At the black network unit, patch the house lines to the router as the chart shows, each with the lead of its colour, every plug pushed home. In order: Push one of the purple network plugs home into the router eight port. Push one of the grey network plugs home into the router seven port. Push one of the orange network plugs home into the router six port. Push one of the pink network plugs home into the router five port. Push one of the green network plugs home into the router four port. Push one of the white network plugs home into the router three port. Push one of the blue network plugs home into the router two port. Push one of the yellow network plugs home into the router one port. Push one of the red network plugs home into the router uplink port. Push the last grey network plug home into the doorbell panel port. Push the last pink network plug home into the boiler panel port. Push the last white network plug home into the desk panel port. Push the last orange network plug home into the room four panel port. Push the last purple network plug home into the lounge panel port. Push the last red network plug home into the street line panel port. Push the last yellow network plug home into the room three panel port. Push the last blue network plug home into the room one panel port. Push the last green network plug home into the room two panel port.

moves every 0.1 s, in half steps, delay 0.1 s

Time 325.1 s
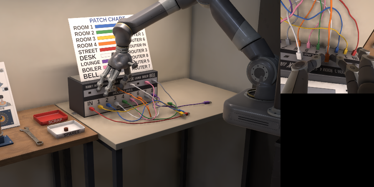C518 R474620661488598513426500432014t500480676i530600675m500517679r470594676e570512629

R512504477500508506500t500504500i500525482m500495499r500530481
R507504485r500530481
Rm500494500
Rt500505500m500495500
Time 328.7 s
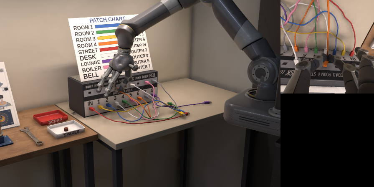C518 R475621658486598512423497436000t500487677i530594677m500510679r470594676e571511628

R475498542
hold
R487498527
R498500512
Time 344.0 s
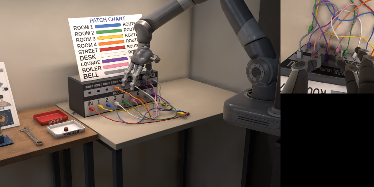C518 R502620681494599511428503430008t500482675i530594676m500513677r470596676e584506634

R500500500
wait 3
Rt500524488m500466481
R499500504502500501500t500512495m500483492
R496500505503500503500t500499500m500499500
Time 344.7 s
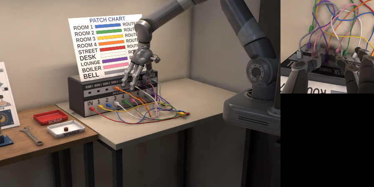C518 R502620681494599511428503430008t500482675i530594676m500513677r470596676e584506634

R497500503503500503500t500498500m500501500
R499502502503500503500t500497500m500502500
R505504491502504507500t500498500m500502500
R513506481501510511500t500498500
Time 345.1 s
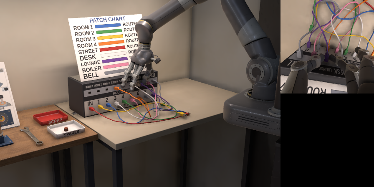C518 R501620682492599513428503430013t500479675i530594676m500515678r470596676e585506633

R518504477500512513500m500501500
R517504476499510510500i500530481m500497500r500529481
R509502486500506506500m500496500
R504502495m500496500
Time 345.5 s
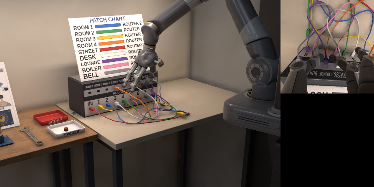C518 R504621677485598514423497436016t500477675i530599674m500516678r470601674e590502630

Rm500496500
R499500502m500496500
R497500501m500496500
R497500501m500495500
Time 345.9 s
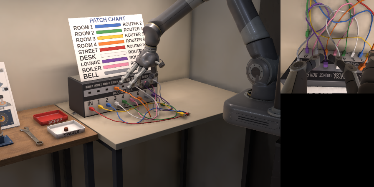C518 R505621677484598514423497437011t500477675i530624658m500511678r470624657e590501629

Rt500503499m500496498r500499500
R499500502t500512496i500495504m500483492r500496503
Rt500504500i500501499m500499500r500501499
Rt500502501i500501499m500503502
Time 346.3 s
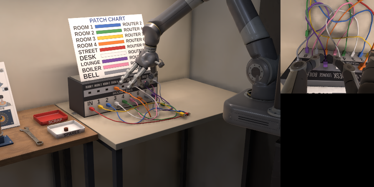C518 R504622677484598514423497437002t500480675i530623658m500505676r470623658e590501629

Rt500505499i500500501m500493497r500499501
R498500499t500512495i500492506m500482491r500493506
R494500498t500515494i500493506m500478489
R492498499i500490508r500492506
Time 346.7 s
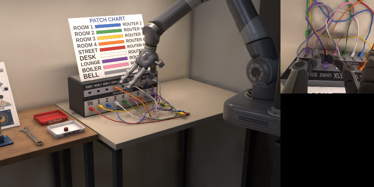C518 R504622677484598514423497437001t500481675i530622659m500505677r470622659e590501629

R492498499t500517493i500495504m500474486r500492506
R492500504t500521490i500496503m500470481r500492506
R494500506t500524488m500465477r500492505
R492500512t500528486i500498501m500461473r500492505
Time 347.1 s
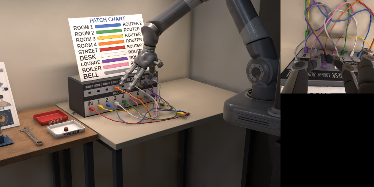C518 R503621676484598514423497437000t500481675i530611668m500504677r470614665e589502629

R490498518t500530484m500458469r500492505
R486498523t500532483m500456467r500492505
R485498526i500497502r500492505
R485500526t500531483i500495503r500494503
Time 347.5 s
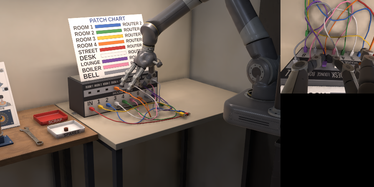C518 R502621677485598513422497437000t500482675i530608670m500504677r470603672e588503631

R482498528
R489500520i500498501
R497500508i500498501r500498501
R503500499i500498501r500497501
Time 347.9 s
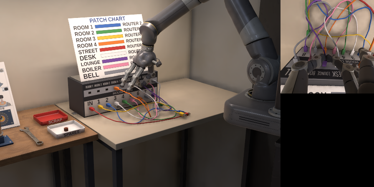C518 R502621678485598513422497437000t500482675i530604673m500504677r470597675e587503631

R506500496
R506500496i500498501
Ri500498501
Rt500530484i500498501m500458469
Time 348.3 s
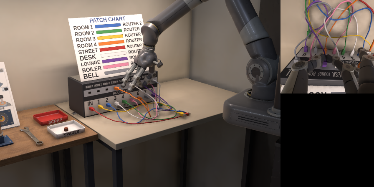C518 R503621677484598514423497437000t500482675i530602674m500504676r470594676e589502630

Rt500527486i500497501m500461473r500499500
Rt500525488m500464476
Rt500520491i500503498m500472482r500505498
R501498496t500508497i500516490m500493495r500516491
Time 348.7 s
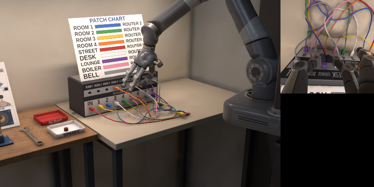C518 R503621677484598514423497437000t500482675i530599675m500504676r470594677e589502630

R511490487500506500500t500497501i500516490m500513501r500526484
R524484474498516499500t500495501i500516489m500517502
R544484456497532497500t500494501i500514489m500519502r500515490
R562490447497548497500m500510501r500508494
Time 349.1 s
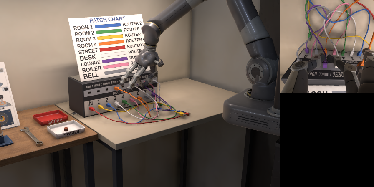C518 R505620674485598515419496441008t500481675i530614665m500512677r470615664e591500627

R575504441495558496500t500498500i500507494m500503500r500506495
R584514440495562496500r500503497
R586520445495564496500m500499500
R585526449493566496500
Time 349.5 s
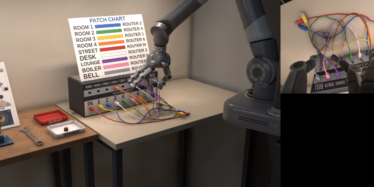C518 R521620662493598516402497479022t500477676i530624657m500522678r470624657e596493614

R583530454492566497500
R579534461492566497500
R571536471492566499500
R562538479494564500500
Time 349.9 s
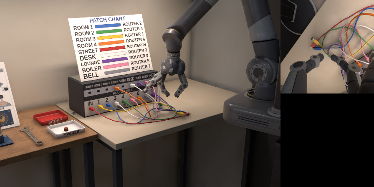C518 R540627651502599513405498530021t500477676i530624657m500521678r470624657e601490607

R551538488494558500500
R537536496496550501500
R523532501497532501500
R510528501
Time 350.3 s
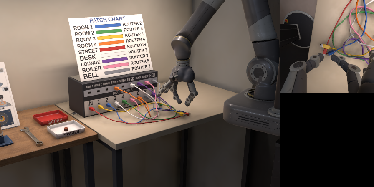C518 R550634648505600507425499566021t500477676i530624657m500521678r470624657e601491608

R504518499
R500508500
R500502500500500500500
hold
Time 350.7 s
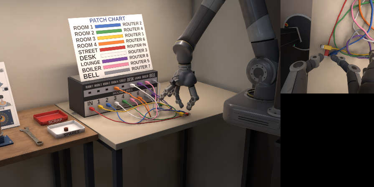C518 R552639648505600506431499572021t500477676i530624657m500521678r470624657e599492610

hold
R514502509498502499500
R530506517
R537512521500502500500
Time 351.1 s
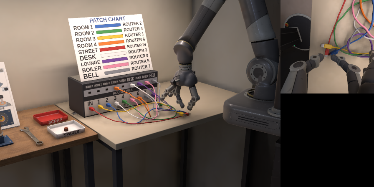C518 R555640649506600505432500573021t500477676i530624657m500521678r470624657e599492611

R536518519500504500500
R523528512
R513532506
R504522501
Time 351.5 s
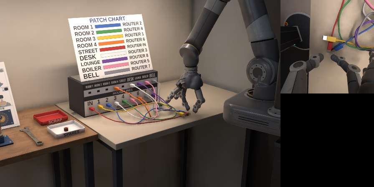C518 R561645653506600505433500574021t500477676i530624657m500521678r470624657e599493614

R499510497
R497504490500504500500
R498502487500508500500
R499500485500510500500
